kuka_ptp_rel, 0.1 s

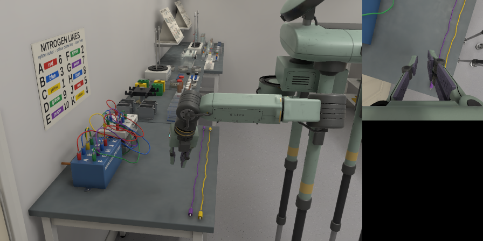R joints -109 109 85 113 49 75 75, 554 248 904, 19 -38 -91, -96 -27 -8, 22. Torso joints 596. Base. Camera 417 1201 1443, 12 -91 -38, -99 -14 1

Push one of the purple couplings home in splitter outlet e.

PTP_REL {A1 -0.32, A2 0.50, A3 0.29, A4 -0.27, A5 3.79, A6 2.32, A7 2.31}
